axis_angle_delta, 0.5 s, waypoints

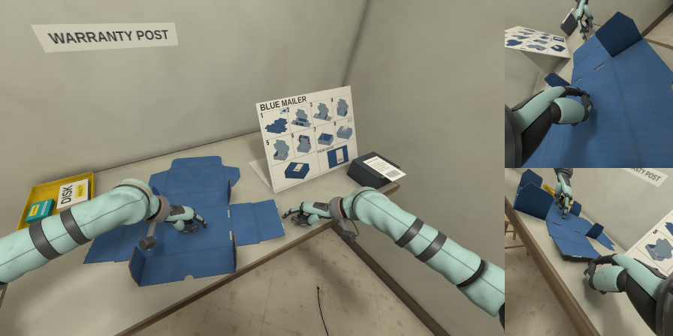R 498 -235 1, 1 27 -96, 75 63 18, 0, tips 28 65 79, 24 92 102, 4 33 54. L 521 92 14, 1 8 -100, -48 87 6, 0, tips 27 -66 79, 24 -92 102, 4 -34 54. Base. Head -10 30. Camera 170 -16 519, 75 -15 -64, -18 -98 3

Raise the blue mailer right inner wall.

right position: 0.0 1.3 -0.4; rotation: 1.00 -0.06 0.00 2.3; thumb: 0.0 0.0 0.0; index: 0.0 0.0 0.0; middle: 0.0 0.0 0.0
left position: 0.0 0.0 -0.5; rotation: 0.94 0.32 0.13 1.4; thumb: 0.0 0.0 0.0; index: -0.1 -0.2 -0.1; middle: 0.0 0.0 0.0
base: 0.0 0.0 0.0
